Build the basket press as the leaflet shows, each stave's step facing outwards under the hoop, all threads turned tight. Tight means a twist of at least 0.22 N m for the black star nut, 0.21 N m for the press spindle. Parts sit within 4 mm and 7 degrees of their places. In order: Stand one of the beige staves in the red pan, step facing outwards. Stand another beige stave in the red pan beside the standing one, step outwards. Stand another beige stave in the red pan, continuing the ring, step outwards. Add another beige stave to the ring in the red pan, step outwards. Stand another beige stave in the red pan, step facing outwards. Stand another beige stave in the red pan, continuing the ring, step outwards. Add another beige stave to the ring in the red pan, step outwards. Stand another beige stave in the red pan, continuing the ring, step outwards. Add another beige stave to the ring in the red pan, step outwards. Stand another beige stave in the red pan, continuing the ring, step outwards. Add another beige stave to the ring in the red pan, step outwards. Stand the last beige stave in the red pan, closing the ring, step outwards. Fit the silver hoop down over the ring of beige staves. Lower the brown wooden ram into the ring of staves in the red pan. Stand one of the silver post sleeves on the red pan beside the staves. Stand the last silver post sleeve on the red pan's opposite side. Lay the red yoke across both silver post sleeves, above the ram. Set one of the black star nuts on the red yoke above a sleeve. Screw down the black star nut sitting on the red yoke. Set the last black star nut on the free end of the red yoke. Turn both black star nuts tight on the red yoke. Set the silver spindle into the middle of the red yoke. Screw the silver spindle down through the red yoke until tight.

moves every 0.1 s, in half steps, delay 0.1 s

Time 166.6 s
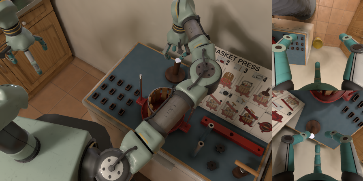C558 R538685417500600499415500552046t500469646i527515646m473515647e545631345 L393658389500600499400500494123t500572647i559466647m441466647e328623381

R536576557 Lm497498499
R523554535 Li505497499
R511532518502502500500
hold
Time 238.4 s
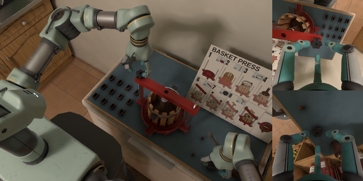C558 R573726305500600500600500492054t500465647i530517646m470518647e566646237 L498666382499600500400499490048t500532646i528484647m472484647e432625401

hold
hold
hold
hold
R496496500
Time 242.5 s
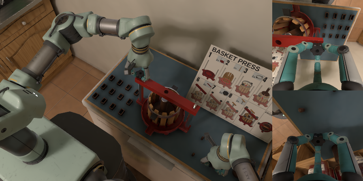C558 R572724307500600500600500499026t500480646i519511646m482512646e566644239 L498675382500600500400500501026t500521646i519489646m482489646e432632403

R473332577500434500500
R467332589500430500500
R464336597498426500500 Li476514485m525516483
R460338602498426500500m525483483e492398608
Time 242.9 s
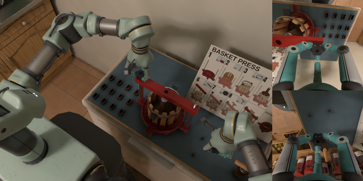C558 R569699318500600500595500533026t500480646i519511646m482512646e567633250 L498675382500600500400500501026t500521646i519489646m482489646e432632403

R452342606500426500500e482394615
R444348606500428500500
R432366601500434500500
R423390591500444500500
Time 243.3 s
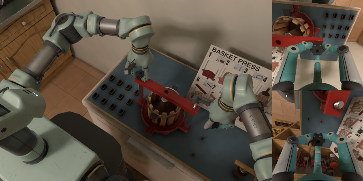C558 R562676335500600500575500566026t500480646i519511646m482511646e564617266 L498675382500600500400500501026t500521646i519489646m482489646e432631403

R429428569500460500500
R442460548
R463482525m524482483
Lm524517484
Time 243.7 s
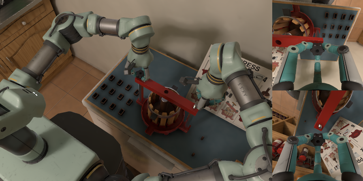C558 R553665345500600499560500580026t500480646i519511646m482511646e561610275 L498675383500600500400500501026t500521646i519489646m482489646e432631403

R490496504
hold
hold
hold
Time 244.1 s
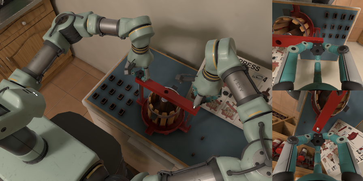C558 R551664347500600500559500581026t500480646i519511646m481511646e560610277 L498675382500600500400500501026t500521646i519489646m482489646e432631403

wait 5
R494500498
R492502498
R490506498i477485486m524482484
R490508498
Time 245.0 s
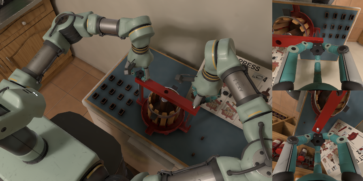C558 R550665347500600500559500581026t500480646i519511646m481511646e560610277 L498675382500600500400500501026t500521646i519489646m482489646e432631403

R490510498
R490510498
R490510498500498500500
R490510498
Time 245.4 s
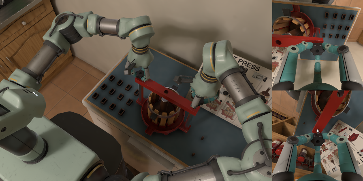C558 R549667347500600500559500581026t500480646i518511646m481511646e561611277 L498675382500600500400500501026t500521646i519489646m482489646e432631403

R490510498
R492510500
R494510500
R496512500
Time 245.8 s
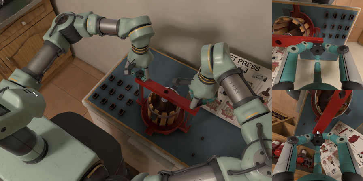C558 R549669347500600500558500581026t500480646i518511646m481511646e561612277 L498675382500600500400500501026t500521646i519489646m482489646e432631403

R496512498i478484486
R496512498
R496512498
R496510498
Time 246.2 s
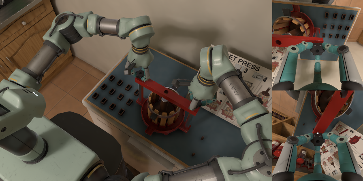C558 R549671347500600500558500581026t500480646i519511646m481511646e562613278 L498675382500600500400500501026t500521646i519489646m482489646e432631403

R496510498
R496512498 Li476513486m524518484
R496512498
R496512498
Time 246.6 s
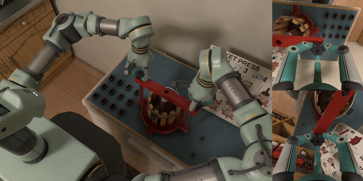C558 R549674347500600500558500581026t500480646i519511646m481511646e562615278 L498675382500600500400500501026t500521646i519489646m482490646e432631403

R496510498
hold
hold
hold
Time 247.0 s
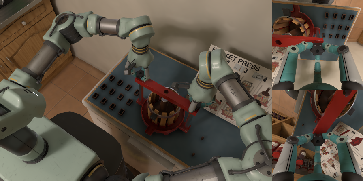C558 R549675347500600500558500581026t500480646i519511646m481511646e563615278 L498675382500600500400500501026t500521646i519489646m482490646e432631403

R496500498500548498500 L496494498502548498500
R496500498502598498500 L496494498502598498500
R496500498502640500500 L496494500502638500500e496476496
R496500498502658500500 L496494500500656500500
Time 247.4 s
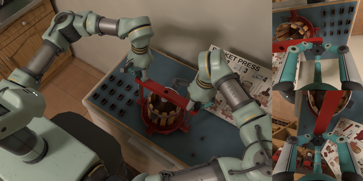C558 R549675347501600500578500563026t500480646i519511646m481511646e563616278 L498675382500600500404500528026t500521646i518489646m481490646e432630403

R496500498500664500500 L496494500500662500500
R496500498500666500500 L496494500500664500500
R496500498500666500500m523481483 L496494500500664500500
R496500498500668500500 L496494500500664500500
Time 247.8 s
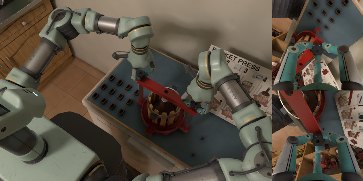C558 R549675347500600500596500472026t500480646i519510646m482511646e564619278 L498675382500600500468500595026t500521646i518488646m481490646e430625402

R496500498500668500500 L496494498500664500500
R496500498500668500500 L496494498500664500500
R496500496500668498500 L496494498502666500500i478515486m525517483
R496500496500668498500i478486487m522481484 L496496498502666500500
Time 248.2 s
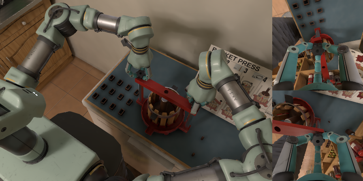C558 R549675347500600500540500408026t500479646i519510646m482510646e565622278 L498675383500600500551500586026t500521646i518489646m481490646e430620401

R496500496500668500500 L496494498500666500500
R496500496500668500500 L494494498500664500500e498488496
R496500496500668500500 L496494500500664500500
R496500496498668500500 L494494498500664500500
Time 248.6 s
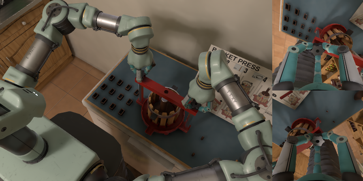C558 R549675347500600501455501411026t500479646i519510646m481510646e566625279 L498675382500600500599500516026t500521646i518489646m481491646e429618400

R496500498498668500500 L496494498502666500500
R496500498498668500500 L496496498502666500500
R496500498500668500500 L496494498502666500500
R496500496500666500500 L494494498500666500500
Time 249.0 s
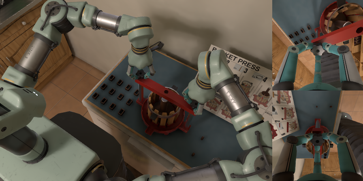C558 R549675347501600500402501478026t500479646i518510646m481509646e566629280 L498675382500600500576500434026t500521646i518489646m481491646e429615399

R496500496500666500500 L494494498500666500500
R496500496500668502500 L494494498500664500500
R496500496500668500500 L494494498502664500500
R496500496500668500500 L494494498502664500500
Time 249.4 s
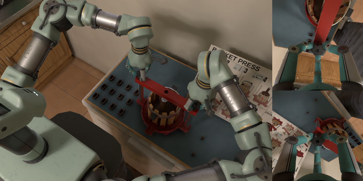C558 R549675347501600500414500551026t500479646i518510646m481509646e567632280 L498675383500600500509500400026t500521646i518490646m482491646e429613398

R494500496500668500500 L494496498502666500500
R494500496500660500500t499522489i480485488 L496496500500658500500
R496500496500620500500 L494494500500618500500
hold
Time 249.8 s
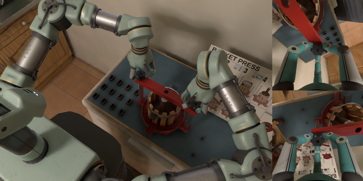C558 R549675347501600500483500599026t500479646i518511646m481510646e567636282 L498676382500600500431500428026t500521646i518490646m482490646e428611398

hold
hold
L494494500502504500500
hold
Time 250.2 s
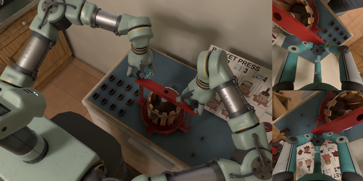C558 R549675347501600500504500600026t500480646i518511646m481510646e567638283 L498676382500600500418500443026t500521646i519490646m482490646e428611397

R494498498500502500500
hold
hold
R496496498
hold
